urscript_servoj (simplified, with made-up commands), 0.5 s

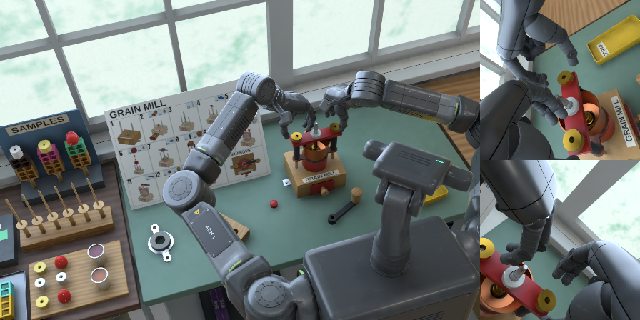R joints 93 36 -74 101 61 -85 56, 551 -115 219, 0 0 -100, 99 12 0, 46, tips 15 16 125, 23 77 126, 6 77 126, -10 40 66, -21 39 59. L joints 90 20 -69 74 95 -74 -22, 551 -6 217, -1 0 -100, -26 97 0, 46, tips 15 -16 124, 24 -77 125, 6 -78 125, -10 -40 66, -21 -39 60. Torso joints 257. Base. Camera -461 348 1387, 63 -12 -77, -27 -96 -7
right: servoj([1.6185, 0.6264, -1.2861, 1.7702, 1.0588, -1.4765, 0.9715])
right: rq_move(132)
right: set_thumb([0.015, 0.016, 0.125])
right: set_index([0.023, 0.077, 0.126])
right: set_middle([0.006, 0.077, 0.126])
right: set_ring([-0.010, 0.040, 0.066])
right: set_little([-0.021, 0.039, 0.059])
left: servoj([1.5786, 0.3439, -1.2013, 1.2937, 1.6617, -1.2864, -0.3917])
left: rq_move(133)
left: set_thumb([0.015, -0.016, 0.124])
left: set_index([0.024, -0.077, 0.125])
left: set_middle([0.006, -0.078, 0.125])
left: set_ring([-0.010, -0.040, 0.066])
left: set_little([-0.021, -0.039, 0.060])
set_torso([0.257])
set_base([0.000, 0.000, 0.0000])

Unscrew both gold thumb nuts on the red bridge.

right: servoj([1.5980, 0.6283, -1.2934, 1.7766, 1.0426, -1.4661, 0.9840])
right: rq_move(161)
right: set_thumb([0.015, 0.022, 0.125])
right: set_index([0.023, 0.072, 0.126])
right: set_middle([0.006, 0.071, 0.126])
left: servoj([1.5635, 0.3497, -1.2081, 1.3085, 1.6433, -1.2685, -0.3914])
left: rq_move(158)
left: set_thumb([0.015, -0.021, 0.124])
left: set_index([0.024, -0.072, 0.125])
left: set_middle([0.006, -0.073, 0.125])
